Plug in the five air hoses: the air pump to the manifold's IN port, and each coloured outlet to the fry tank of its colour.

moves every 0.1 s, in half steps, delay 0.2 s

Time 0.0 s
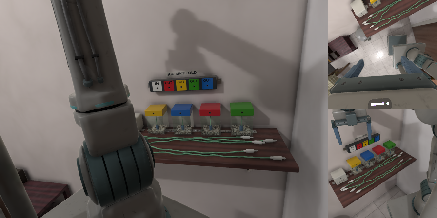C519 R431482410500600499580500440110e465456336

hold
R500504500
R500516500e500516500
R500532500e500534500
R500546500e502544499
R500554500e502542496
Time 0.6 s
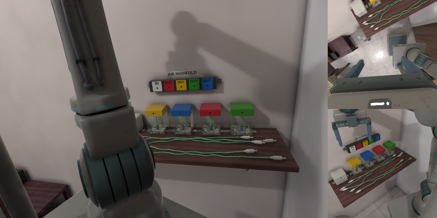C519 R431485410500600499580500440110e466457336

R502548499e502542496
R502542499e500542500
R500540500e500542500
R500540500e500542500
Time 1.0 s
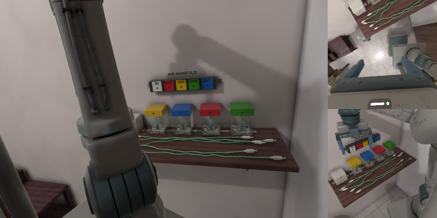C519 R431496410500600499580499440110e466466335

R500540500e500542500
R500538500e498542501
R500530500e498542504
R500516500e498530504
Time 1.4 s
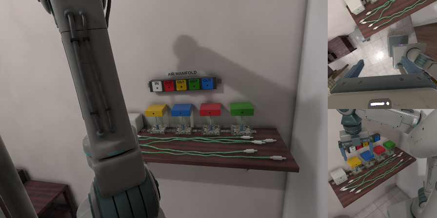C519 R431505410500600499580500440110e466475335

hold
hold
hold
hold
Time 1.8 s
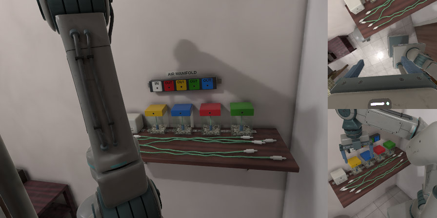C519 R431507410500600499580500440110e465481336

R501510502500494500460
R502520506502488499460
R504536515503478500460
R505550522503468500460
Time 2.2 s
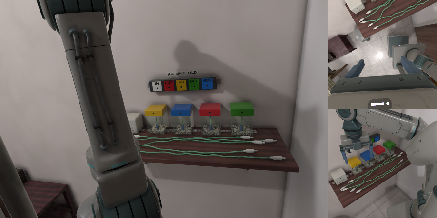C519 R431509410500600499582500443092e466481336

R506558523504464499460
R506560523504464499487
R506560523504464499500
R508560525504462499500
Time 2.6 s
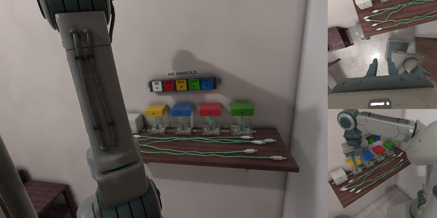C519 R432520415500600502593501463025e466481335

R506560523506462501500
R506560523506462501500
R506560523504464499500
R506560523504464499500
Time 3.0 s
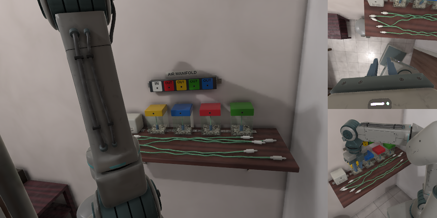C519 R434533420499600505600501491025e467481335

R506560523504462499500
R506558523504462499500
R506560523506464501500
R506560523507464502500
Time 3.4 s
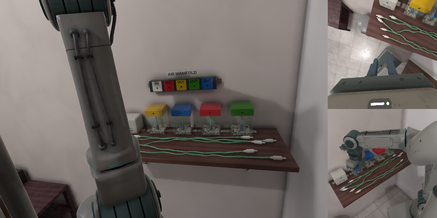C519 R435546425498600508598501519025e466481337

R508558522507464505500
R506558523508464506500
R506558523508464506500
R505558522506464508500
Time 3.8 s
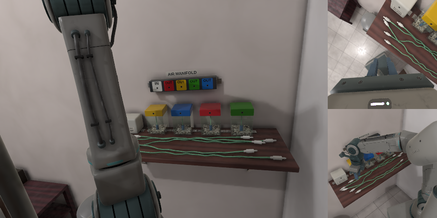C519 R436559430493599511590502545025e466482340

R506558523506464508500
R506558523508464506500
R505558522508464506500
R505560522506462508500
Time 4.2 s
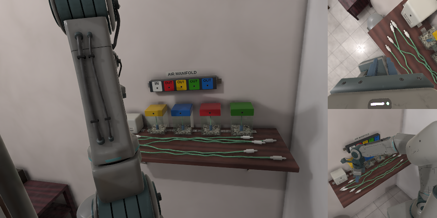C519 R438572435484598513574503567025e466483346

R505560522505462506500
R505560519508464506500
R504560517508464506500
R506560516506464508500e504520549
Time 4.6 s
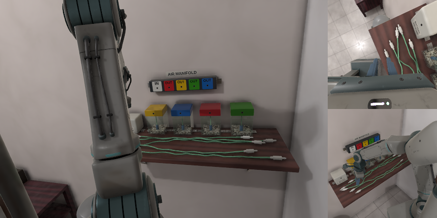C519 R439585440475596512553503585025e466486355

R503562513505470506500e504522549
R502560509505478503500
R504546505504488502500
R501532502
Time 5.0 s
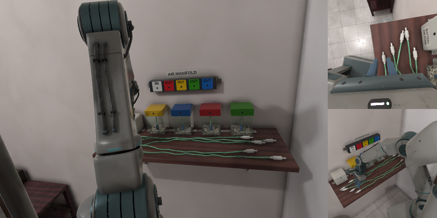C519 R439598443468594509531501595025e467490365

R499518498
hold
hold
hold
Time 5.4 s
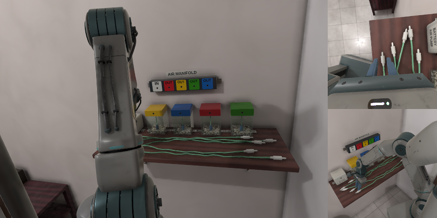C519 R440604443467594509528500596025e469492370

R500510500
R503522500
R503534500498500501500
R503540500
R503542500
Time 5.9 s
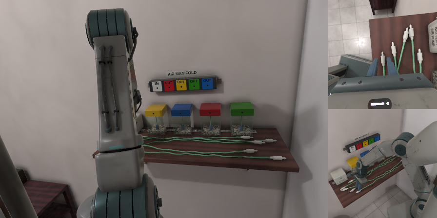C519 R440607443467594509528500596025e469493372

R501536502500498500500
R500524500
R500516500
hold
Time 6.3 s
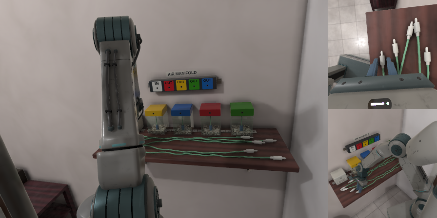C519 R440615443467594508528501596025e470497377

R502508499499500498475
hold
hold
hold
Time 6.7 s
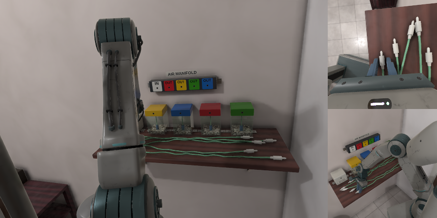C519 R440616443467594509527501596014e470497378

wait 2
R504496502
R509478505
R519446510
R527420514500502500500
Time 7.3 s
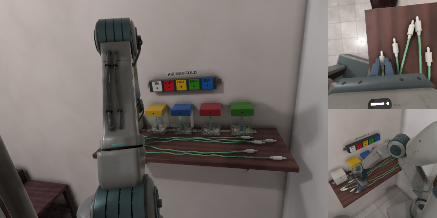C519 R441615444467594508527501596013e470497378

R530414514500510500500
R530416514499518498500
R526422512497528497500
R523428512497534497500
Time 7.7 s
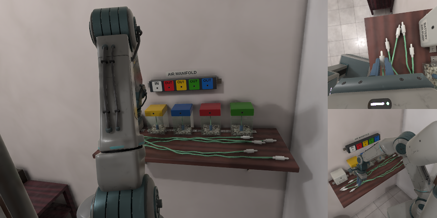C519 R446599447468594510532501595013e471493371

R524432514497536497500
R526434512496536495500
R527434514496538495500
R530434514498538494500
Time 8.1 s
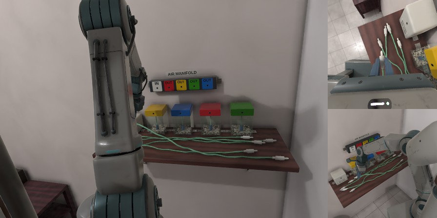C519 R452584449473595515554502584013e470488362

R533436514499536496500
R533438514497536497500
R537438516497538497500
R540440517499538496500
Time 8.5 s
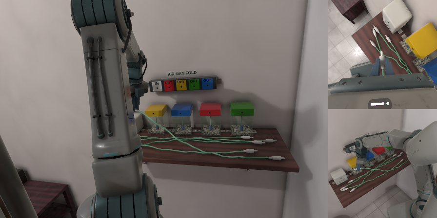C519 R458570452482596520575501566013e469486357

R543442514500536497500
R543442514502536499500e495498497
R545444517503538500500
R547448519504538502500
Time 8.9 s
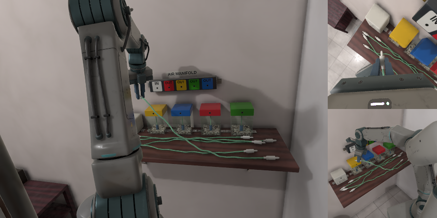C519 R467557456490597523591500542013e469486355

R555456522506536501500
R557464525506536501500
R558482532506536501500
R558504535506536501500
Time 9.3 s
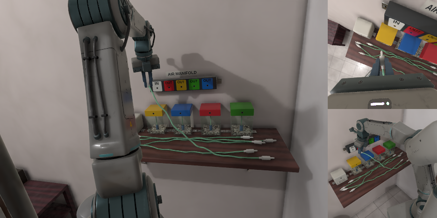C519 R478546460496596528599499516013e469486356

R553528536504538499500
R544542534504536499500
R530548530504532502500
R522546523504528502500
